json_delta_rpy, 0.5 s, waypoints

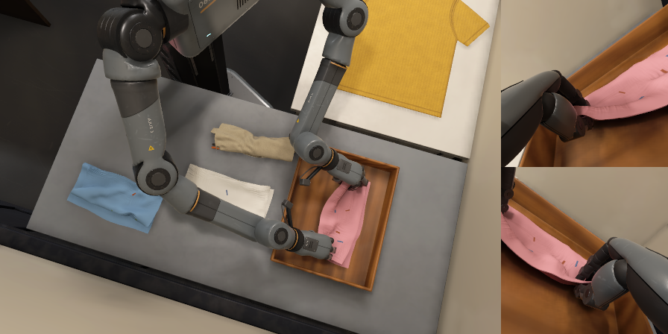R 674 -178 29, 23 19 -95, 85 43 29, 4, tips 18 33 122, 24 52 125, 6 54 125, -13 55 122. L 612 6 30, 30 7 -95, -85 -43 -30, 7, tips 16 -35 122, 24 -52 125, 6 -65 123, -13 -55 122. Base. Camera 525 -334 1165, -14 14 -98, 70 71 0

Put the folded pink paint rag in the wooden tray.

{"right": {"position": {"x": 2.7, "y": -1.7, "z": -1.5}, "rotation": {"roll": -5.8, "pitch": 11.7, "yaw": -0.9}, "grip": 0.62, "thumb": {"thumb_x": -1.1, "thumb_y": -23.8, "thumb_z": 1.3}, "index": {"index_x": 3.1, "index_y": 31.0, "index_z": -0.4}, "middle": {"middle_x": 0.0, "middle_y": 29.7, "middle_z": 0.2}, "ring": {"ring_x": -2.9, "ring_y": 29.0, "ring_z": -0.9}}, "left": {"position": {"x": 1.6, "y": 0.8, "z": -2.9}, "rotation": {"roll": -5.8, "pitch": 11.3, "yaw": -0.4}, "grip": 0.63, "thumb": {"thumb_x": 0.7, "thumb_y": 27.6, "thumb_z": 1.8}, "index": {"index_x": 2.7, "index_y": -32.7, "index_z": -0.5}, "middle": {"middle_x": 0.0, "middle_y": -19.6, "middle_z": 0.7}, "ring": {"ring_x": -2.2, "ring_y": -29.5, "ring_z": -1.3}}}
